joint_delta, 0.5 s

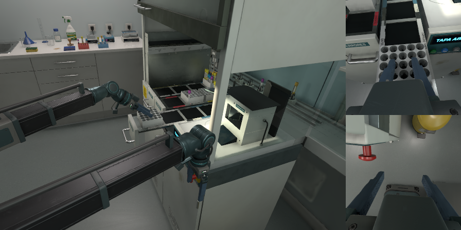R joints -16 190 204 0 -90 16, 816 43 880, 0 0 -100, 0 -100 0, 80. L joints 31 86 147 30 -50 -42, 775 493 960, 75 0 -66, 0 -100 0, 34. Torso joints 630. Camera 516 -413 1525, 34 78 -52, 93 -38 4

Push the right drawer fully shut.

L501497497513516491500
